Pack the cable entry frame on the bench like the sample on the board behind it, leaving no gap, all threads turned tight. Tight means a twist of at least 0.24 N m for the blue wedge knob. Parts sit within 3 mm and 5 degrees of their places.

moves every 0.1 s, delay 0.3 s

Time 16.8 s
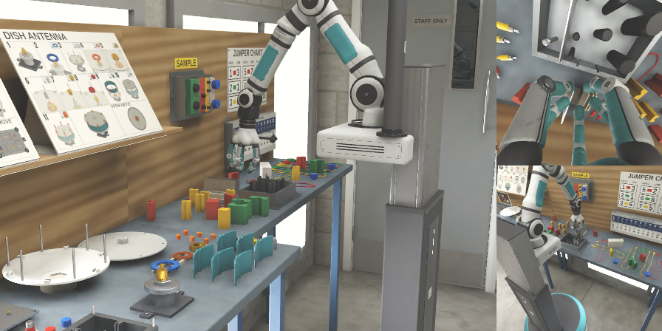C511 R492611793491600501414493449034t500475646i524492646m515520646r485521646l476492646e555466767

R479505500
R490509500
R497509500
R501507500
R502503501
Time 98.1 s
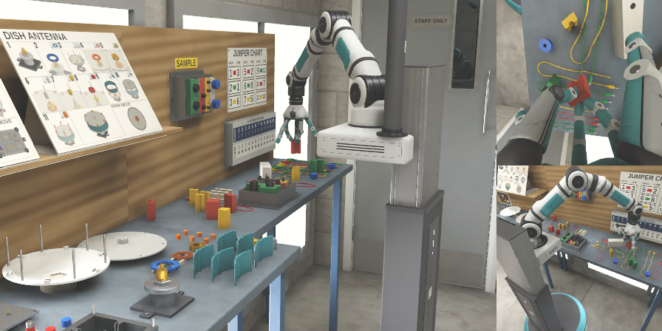C511 R549600891500600501461500592011t500488647i599468640m508512647r492512647l400467640e577482809

R486499447500513501500
R485498448500514501500t500505498i500499500
R485498448499514500500
R486499448499513500500
R486499448499513500500
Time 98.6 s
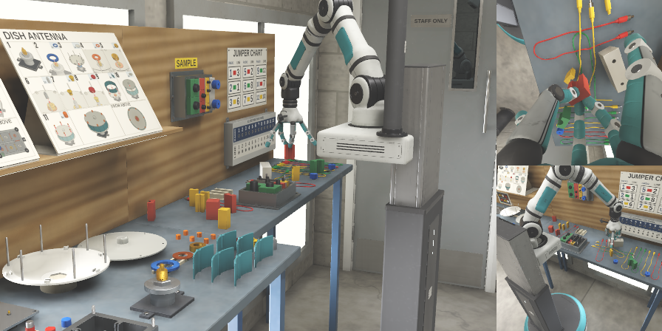C511 R540600862500600500484500599010t500488647i598469640m507511646r492511647l400467640e575469794

R486499447499513500500i499501500m500496498
R486499447500513500500
R486499448500512501500
R486499449499511501500
R485499449499511500500
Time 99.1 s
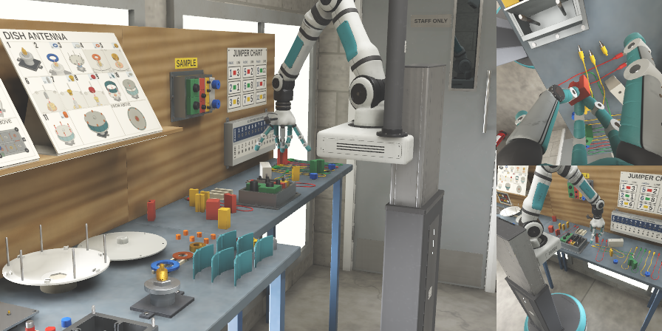C511 R532599833500600500510500600010t500487647i597468641m508511646r492511647l400467640e574461779

R486499448499510500500
R486500449499509501500
R487499452499508501500
R489499458499506500500t500506497m501496499r500496498
R493500472499504500500
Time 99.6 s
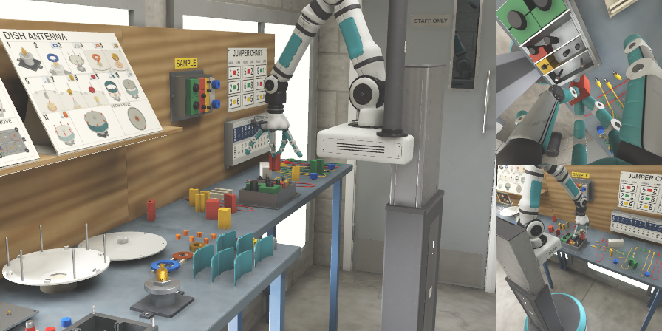C511 R524599804501600500531499595010t500487647i597469640m508511646r493511647l400467640e574457765

R496502485
R499504495
R501505499
R501504501
R501502501500500501500
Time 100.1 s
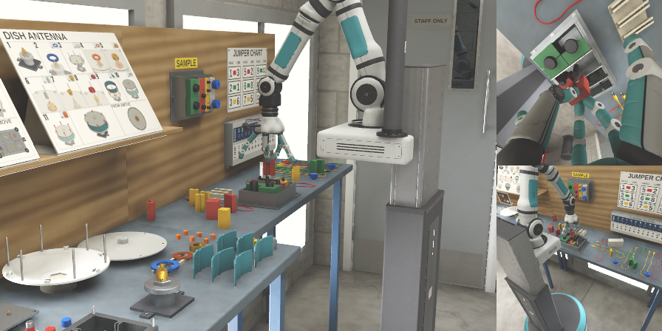C511 R518600785500600500540500592010t500487647i597469640m508511646r493511646l400467640e573456758

hold
hold
hold
hold
Rr499496499
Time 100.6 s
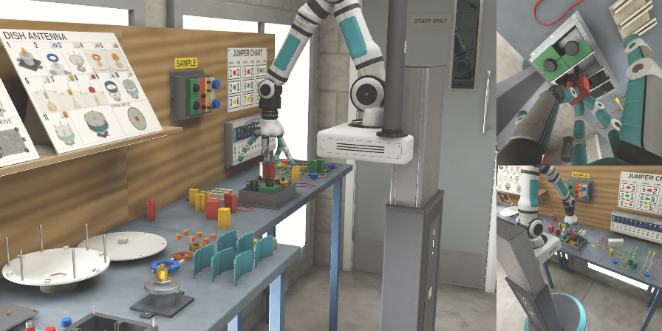C511 R518602785500600500540500592010t500487647i597469640m508511646r493511646l400467640e571456759

R502499502
hold
hold
hold
R502500501497500502500
R502500502494501503500
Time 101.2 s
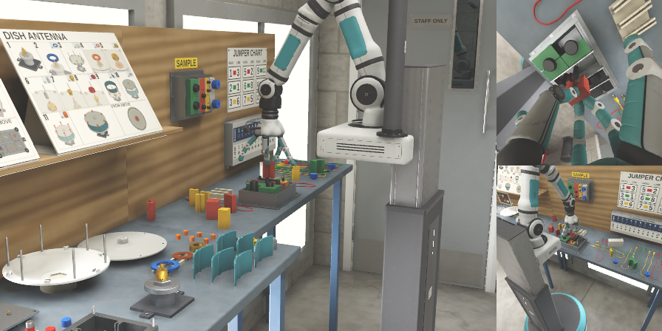C511 R518602785500600500540500592010t500487647i597469640m508511646r492511647l400467640e571456759

R502500502495501502500
R501500501498500501500
R501504500
R502508500
R502511500
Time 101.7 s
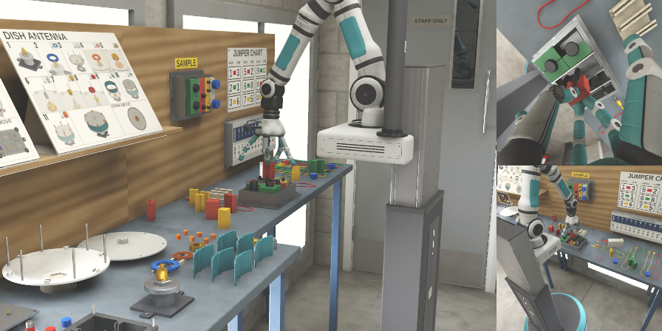C511 R519602785497600494540507591010t500487647i597469640m508511646r492511647l400467640e572456761

R501512500
R501514500
R501515500
R501515500
R502513500
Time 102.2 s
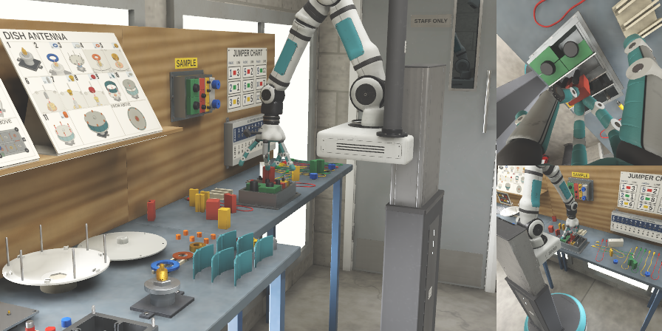C511 R518608785497600494540507591010t500487647i597469640m508511646r492511647l400467640e568458763

R502507500
hold
hold
R501500501t500505497m501498499l497499498
R501501501t500502499m500499500r500499500l499500499
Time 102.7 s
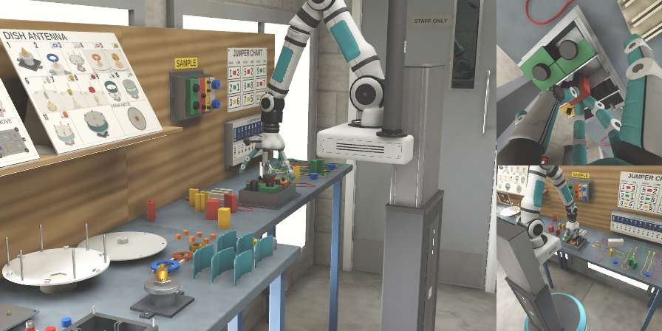C511 R519615785497600494540507591010t500487647i597469640m508511646r492511647l400467640e562462766

Rt500499500m500501500r500501500l499500500
Rm501500500r499501500
Rt500499500m501500500l501500501
R501498500t500498500m501501500r499501500l501500501
R502492501t500496500m503503500r497502500
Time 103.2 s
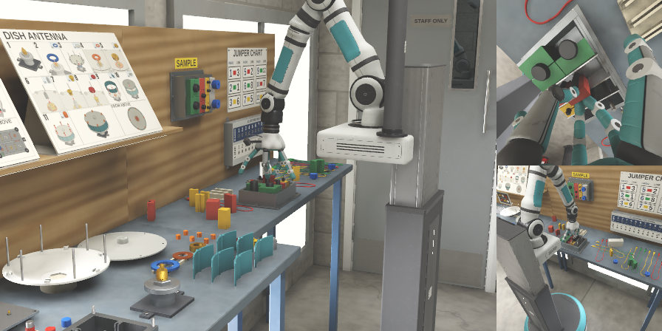C511 R519615785497600494540507591012t500487647i597469640m508512647r492512647l399467639e562462767

R503485503500499500500t500498500i502499499m501501500r499501500l498499499
R506487511500498500500t500496500i508497495m503503500r497503500l493498495
R509492521501496500500t500496499i512496492m502503500r498503500l491497493
R513497534501492500500i512496492l490497492
R517500544501489500500
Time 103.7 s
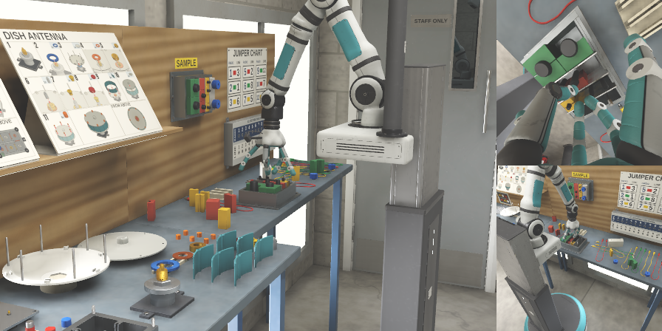C511 R519611787497600494539507592018t500483647i598468640m510514647r490514647l400467640e564460765

R520501549501486500500i505498496l495499496
R521501549502484500500l497499497
R520501549503483500500i502500498
R519502549503483500500i501500499
R519501549502482500500
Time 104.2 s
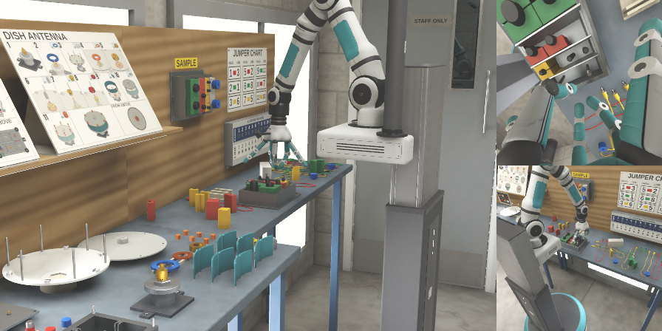C511 R527610808497600494520506598025t500480646i611464630m512517647r488516647l389464631e568461773

R519501548502482499500i502499498
R520501548503483499500
R520501548503484500500
R519501548502485500500i501500499
R519501547501486499500
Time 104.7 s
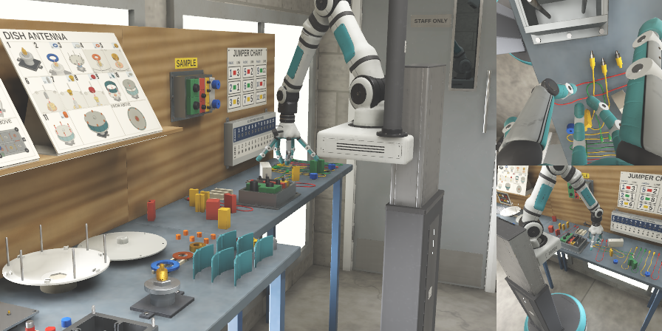C511 R537611835499600497487503599025t500480646i611464631m512517647r488516647l388463629e571466786

R516501540501490499500
R513502531502493499500
R508505519502496500500i502499498
R504509509501498500500
R502509503
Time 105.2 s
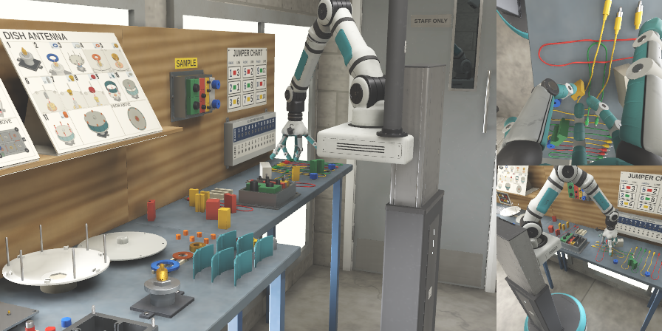C511 R547612860500600499463501593025t500480646i611464631m512517647r488516647l388463629e575473798

R501507500i501500499
hold
hold
R500499499
Ri502499498
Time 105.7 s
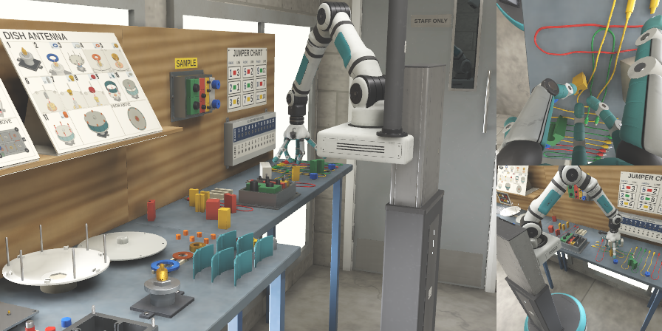C511 R548617864500600500461500592025t500480646i613463629m512517647r488516647l388463629e575477803

hold
hold
R501499498i501500499
hold
R500499498
hold
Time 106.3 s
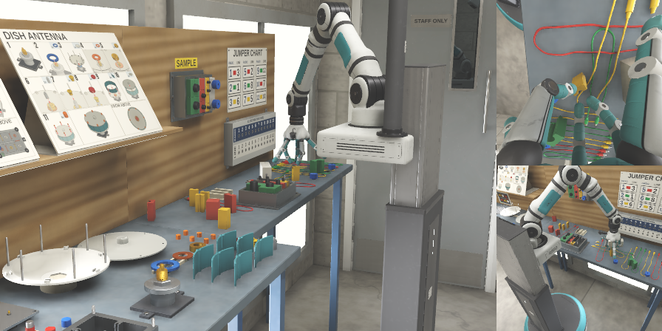C511 R548617864500600500461500592025t500480646i613463629m512517647r488516647l388463629e574477803

hold
hold
R501504499
R500509499
R500511500
R500510500t500501500m499499500r501498500
